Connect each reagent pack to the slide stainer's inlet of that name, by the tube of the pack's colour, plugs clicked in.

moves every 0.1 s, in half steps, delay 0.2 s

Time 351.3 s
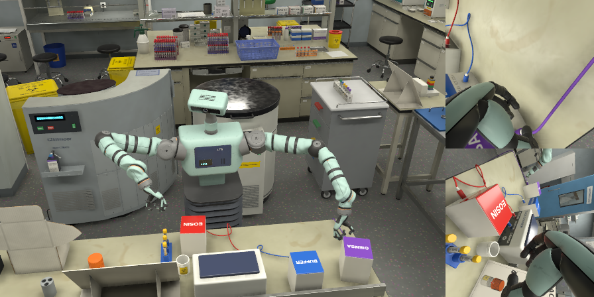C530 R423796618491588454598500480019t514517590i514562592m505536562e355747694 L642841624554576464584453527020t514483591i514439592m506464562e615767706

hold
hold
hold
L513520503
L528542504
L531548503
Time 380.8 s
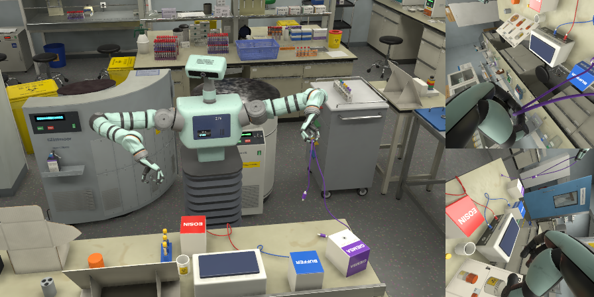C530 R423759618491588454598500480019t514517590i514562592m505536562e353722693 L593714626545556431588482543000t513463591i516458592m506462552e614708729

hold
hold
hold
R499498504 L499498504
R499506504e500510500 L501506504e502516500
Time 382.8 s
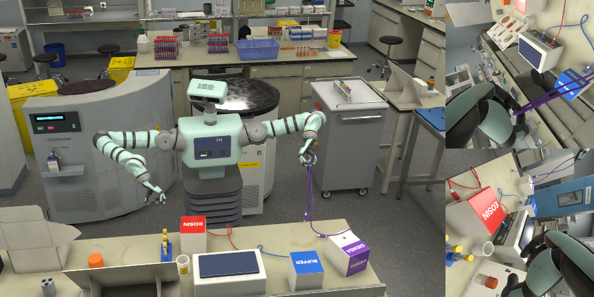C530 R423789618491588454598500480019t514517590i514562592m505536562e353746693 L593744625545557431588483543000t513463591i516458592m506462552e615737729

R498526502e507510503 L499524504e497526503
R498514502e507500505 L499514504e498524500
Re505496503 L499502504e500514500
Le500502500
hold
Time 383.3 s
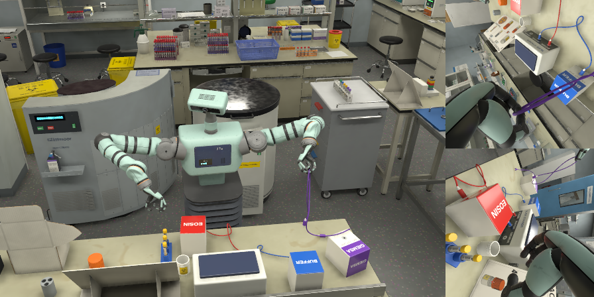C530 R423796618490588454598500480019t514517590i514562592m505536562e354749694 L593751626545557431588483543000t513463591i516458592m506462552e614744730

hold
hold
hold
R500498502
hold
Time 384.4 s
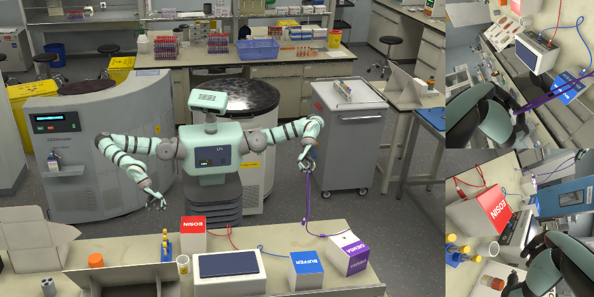C530 R423796618491588454598500480019t514517590i514562592m505536562e355748694 L592752626545557431588483543000t513463591i516458592m506462552e614743731

L453550521507504503500
L453550521507504505500
L454550523507502505500
L454550523507502505500
L454548523507504505500
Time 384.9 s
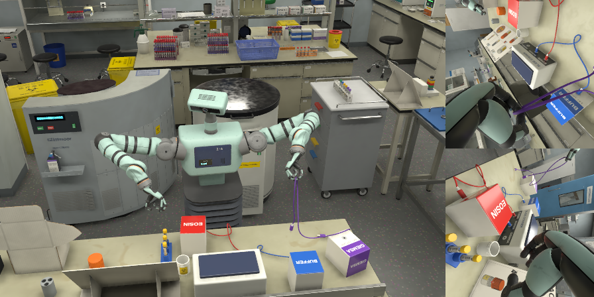C530 R423796618491588454598500480019t514517590i514562592m505536562e355748694 L580766632542562434590482540000t513463591i516458592m506462552e612739735

L453548521507504505500
L453548519507502503500
L452550515507502503500
L451550511507504505500
L449548509507504505500
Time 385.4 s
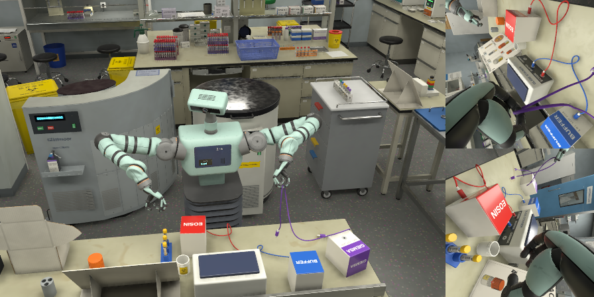C530 R423796618491588454598500480019t514517590i514562592m505536562e355748694 L567780637539567437591483538000t513463591i516458592m506462552e614745730

L448548507507502503500
L448546504507502503500
L447546502507502503500
L447546502507502503500
L447546502507504505500
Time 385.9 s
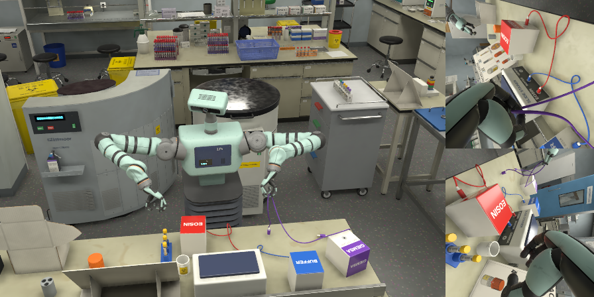C530 R423796618491588454598500480019t514517590i514562592m505536562e355748694 L553794639535572441592483534000t513463591i516458592m506462552e617763714

L449546501507504505500
L449548499507502503500
L448548497507502503500
L448546495507502505500e465560453
L447546493507502505500e462560457
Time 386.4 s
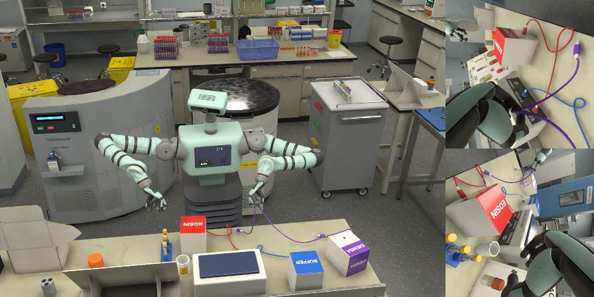C530 R423796618491588454598500480019t514517590i514562592m505536562e355748694 L538808638532577445594484531000t513463591i516458592m506462552e612779698

L449546491507502503500e461554462
L451546490505504503500
L450546489505504503500
L450546489507502505500
L452544488507502505500
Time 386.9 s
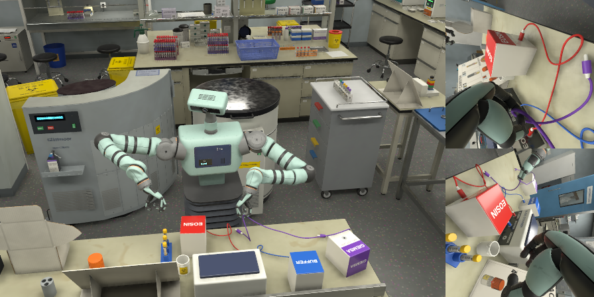C530 R423796618491588454598500480019t514517590i514562592m505536562e355748694 L524822635528581449595484528000t513463591i516458592m506462552e601794686

L457540489505502503500
L465532491503502503500
L472524496503502503500
L485512499
L497502503
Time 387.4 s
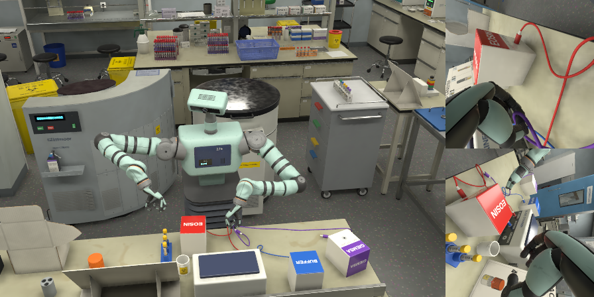C530 R423796618491588454598500480019t514517590i514562592m505536562e355748694 L512834632526585454596485526000t513463591i516458592m506462552e590804680

hold
hold
hold
hold
hold
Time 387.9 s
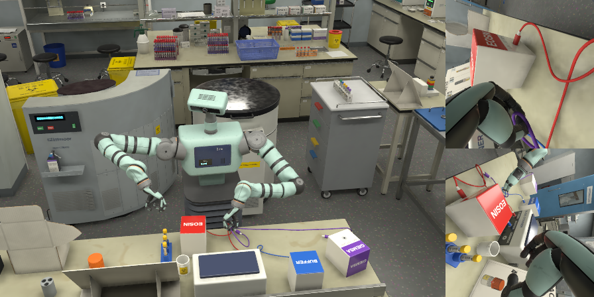C530 R423796618491588454598500480019t514517590i514562592m505536562e355748694 L509837631524586454596486525000t513463591i516458592m506462552e589806680

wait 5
L504474501
L508448500
L510428500
L512416499
L512412499
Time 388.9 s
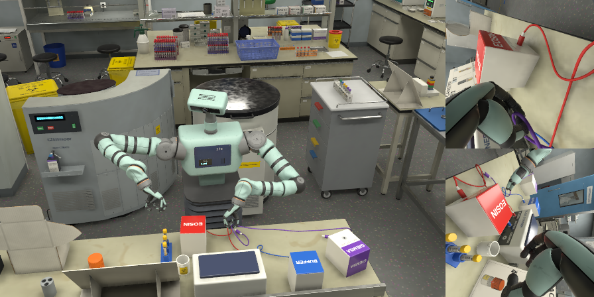C530 R423796618491588454598500480019t514517590i514562592m505536562e355748694 L510831631524585454596486525000t513463591i516458592m506462552e590802678

L514410499e510438481
L515410501e507436484
L515410501e508434488
L518412500e511434495
L525416503e513438503
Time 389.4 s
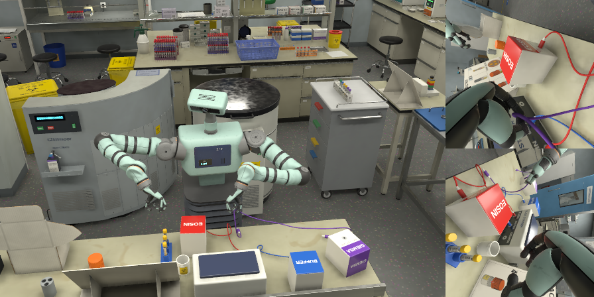C530 R423796618491588454598500480019t514517590i514562592m505536562e355748694 L513808631524585454596486525000t513463591i516458592m506462552e593785673

L538420506e524444517
L551428509e534452531
L566442512e541466546
L577458514e546478559
L584474516e548492569
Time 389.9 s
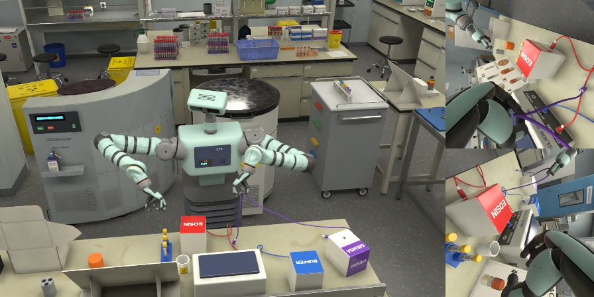C530 R423796618491588454598500480019t514517590i514562592m505536562e355748694 L522786631524585454596486525000t513463591i516458592m506462552e599768676

L588484517
L588490519
L588492519
L588494517
L588494517e522492581
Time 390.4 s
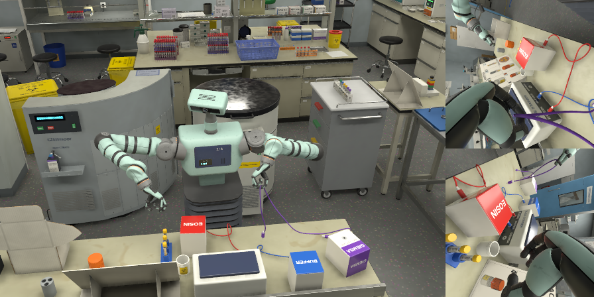C530 R423796618491588454598500480019t514517590i514562592m505536562e355748694 L544779635524585454596487525000t513463591i516458592m506462552e612765696

L588494519e515488579
L588494519e511486575
L588494519e507492568
L588494519e504504552
L588496519e502518538
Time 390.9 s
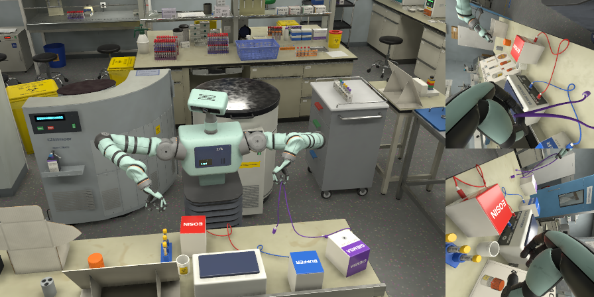C530 R423796618491588454598500480019t514517590i514562592m505536562e355748694 L568777640523585454596487525000t513463591i516458592m506462552e618762719

L588496517e501524524
L582494517e502524516
R498498502 L571496517
L556498514
L541500511
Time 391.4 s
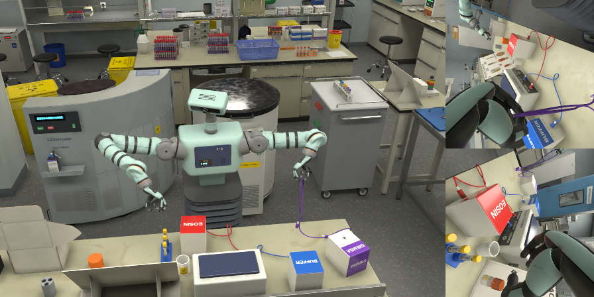C530 R423796618491588454598500480019t514517590i514562592m505536562e354749694 L591775644523585453596487524000t512463591i516458592m506462552e619767730

L516516507
L489536505
L474548502
L466548502
L455542500502500500500
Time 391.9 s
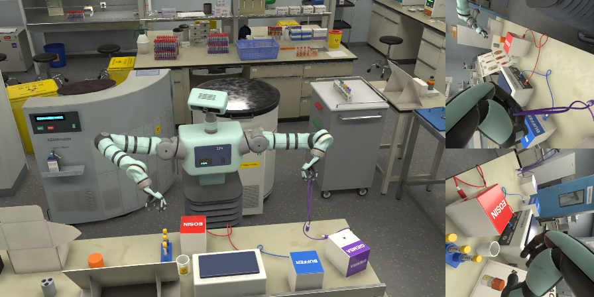C530 R423796618491588454598500480019t514517590i514562592m505536562e354749694 L599779647524585454596487525000t512463591i516458592m506462552e619773732

L449534499
L444526496
L439518493
L439512493
L439512493
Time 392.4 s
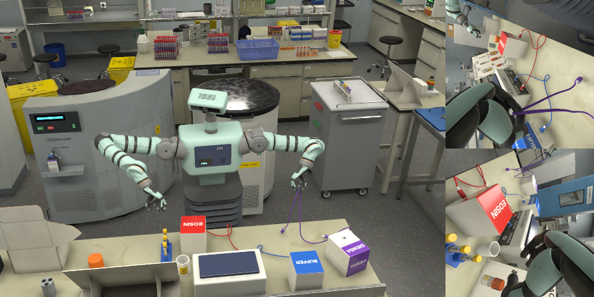C530 R423796618491588454598500480019t514517590i514562592m505536562e354749694 L586791646525586455596486525000t512463591i516458592m506462552e618778731

L437512494e499502467
L437512494
L439512493
L439512491
L439514491
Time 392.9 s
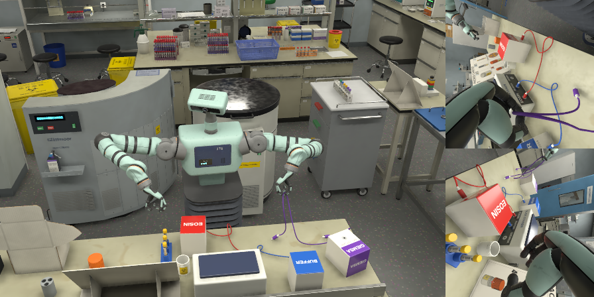C530 R423796618491588454598500480019t514517590i514562592m505536562e355749694 L569795643525586455596485525000t512463591i516458592m506462552e618776723

L439516491
L440518489
L440520489e481534441
L442520488e477538442
L442520488
